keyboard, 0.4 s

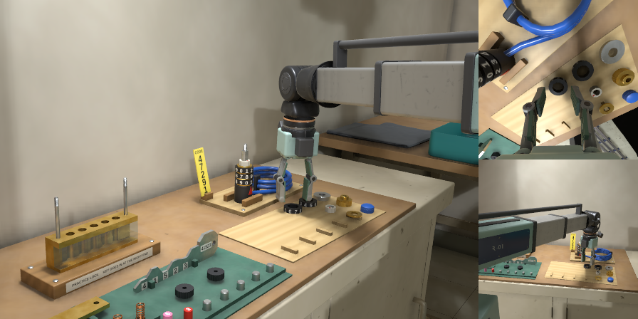R 127 372 1096, 0 100 0, 96 0 27, 45. Base. Camera 412, 1 27 96, 100 -4 0

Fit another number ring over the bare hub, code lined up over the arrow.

> f20
